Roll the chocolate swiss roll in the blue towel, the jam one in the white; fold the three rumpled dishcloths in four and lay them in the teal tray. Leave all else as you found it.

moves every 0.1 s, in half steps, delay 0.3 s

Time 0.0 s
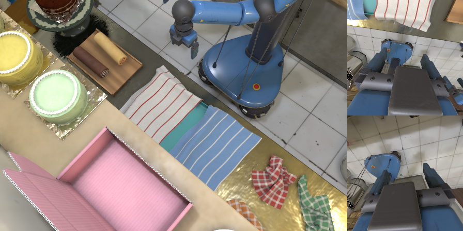C570 R471782501500600500428500569094e547742515 L501758411500600500427500569094e575723429

hold
R500496490498500502500 L506498490498500502500
R500488476494500506500 L514496472494500506500
R502480462490500510500 L524494454490500508500
R504474448488500512500 L531490438488500512500
R503472440486500512500 L535490430486500514500
R501472438484500514500 L535490428486500512500
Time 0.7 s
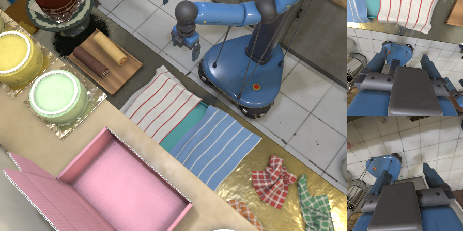C570 R471781498497600497428500569094e548742515 L503758407497600497427500569094e577724428

R501470440484500514500 L535488430486500512500
R501470440484500514500 L535486430486500514500
R501472440484500514500 L537486432484500514500
R501472440484500514500 L539486434484500512500
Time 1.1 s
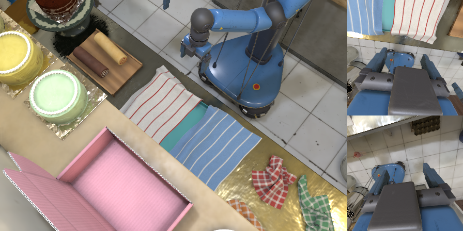C570 R471775484487598487428499569094e551742516 L511755391488598487428500569094e585729426

R501470440484500514500 L539484434488500510500
R501468440484500514500 L539484434492500508500
R501468440484500514500 L541486436494498506500
R501470440484500514500 L543484436494498504500
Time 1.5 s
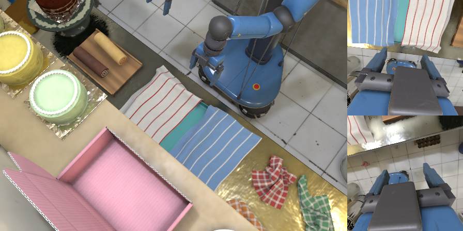C570 R471768471476594476428500569094e553742516 L519752377478595477428500569094e594733424

R501470440484500514500 L541482438494500504500
R501470440484498514500 L541482438
R501468440484498514500 L543482438496500502500
R501468442484500514500 L543480438494500504500
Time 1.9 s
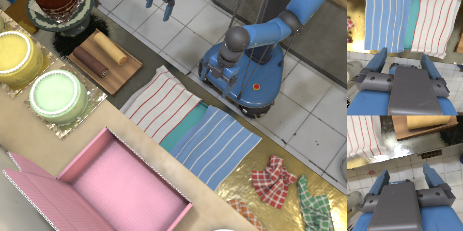C570 R472761458466587465428500569094e554742517 L528749362473592472427500569094e599734420

R501468442486500514500 L543480438494500504500
R501468440486500514500 L543480438496500504500
R503468440484500514500 L543480440496500504500
R503468442484500514500 L545478440496500504500
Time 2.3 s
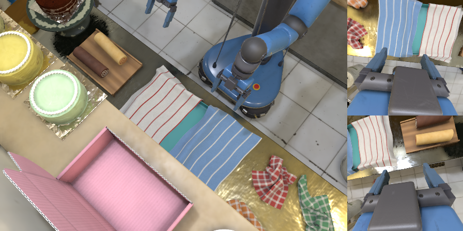C570 R472755445457579456428500569094e553742517 L538745348471591469428500569094e602734415

R503468442484500514500 L545476440494500504500
R503468440484500514500 L545476440494498504500
R501468440484500514500 L545478442496498504500
R501466442484498514500 L545476440496500504500
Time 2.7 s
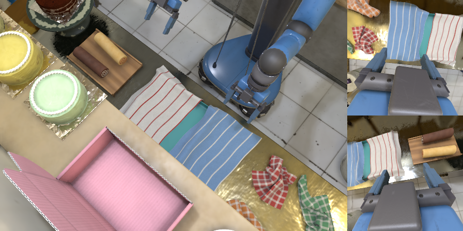C570 R473748431449568447428500569094e552742515 L548740334468589467428500569094e605732409

R504468446486498514500 L543476444496500504500
R504472450488500512500 L542478450496500504500
R504478460490500510500 L536482460496500502500
R502482470492500506500 L526486472
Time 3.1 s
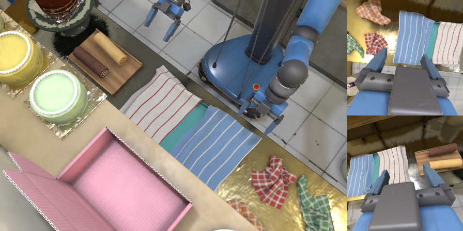C570 R473740418443556440427500569094e549742512 L557735321465586464428500569094e608730402

R502488482494500504500 L514490484
R500496494 L504496494498500500500
L500498500
hold
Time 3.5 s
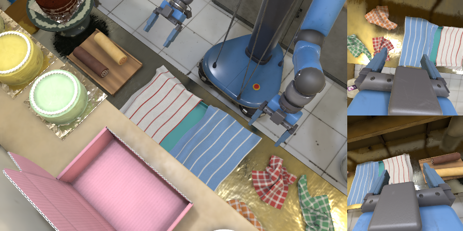C570 R474736410439548436428500569094e548742509 L564731313464585462428500569094e611727396

hold
hold
R494508524506496500500 L498514512500506498500
R488518550512492500500 L492528526500514492500
R483526574518488498500 L486540540498520488500
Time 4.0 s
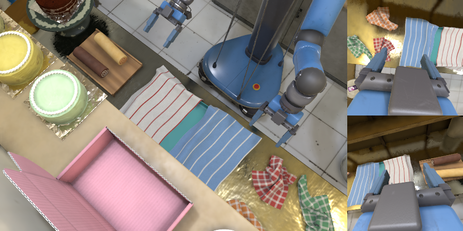C570 R474736409439547436428500569094e548742508 L564731313464585461428500569094e611727396

R479530590522486498500 L484546548496526486500
R479532594524486498500 L486550550498528484500
R479534592526486498500 L486550546498528484500
R479534588526484500500 L486550544498528484500
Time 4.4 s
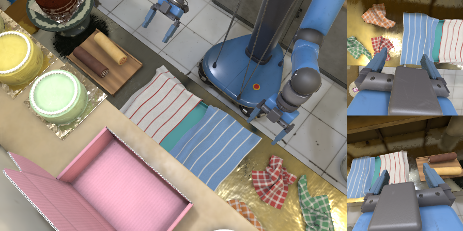C570 R471740419443553437424495565094e550742513 L563737318465586464435504576094e611730400

R479532584526484500500 L486550542498528484500
R477532582526486498500 L488546542498526484500
R477532582526486498500 L488542540498526486500
R477530578526486498500 L490540538498528486500
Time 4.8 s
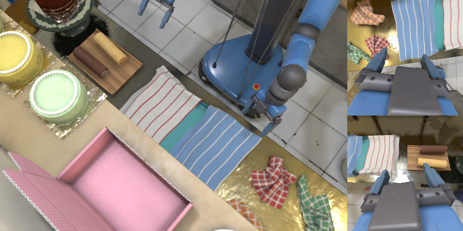C570 R467747440451565442417485553094e554742517 L560748328468590470453513588094e612734408

R477530574526486498500 L492538536498528484500
R477528570526484498500 L492534534498528484500
R477528568526484498500 L492532530498528484500
R475528562526484498500 L494530530500528486500
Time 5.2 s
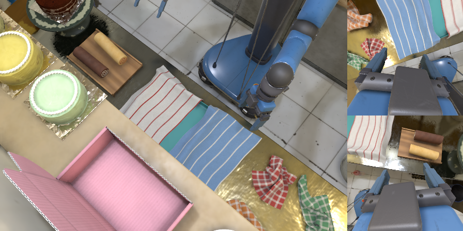C570 R462754457458576450411477539094e553742516 L557758337473593474475519595094e612736414

R475528558524482498500 L494528530502528488500
R476526554520478496500 L494526528504530490500
R478524552518476494500 L494526528504530492500
R478522552518474494500 L494526528504530490500
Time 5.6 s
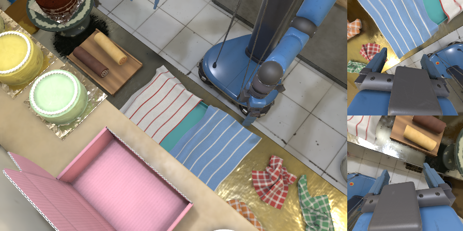C570 R456760472465585461407472523094e547742515 L556765344479595478498522598094e612737417

R478524552518474494500 L496524526504530490500
R478524550518474494500 L496522524504530490500
R478522546518474494500 L496522524504530490500
R478522546518474494500 L496520522504530490500
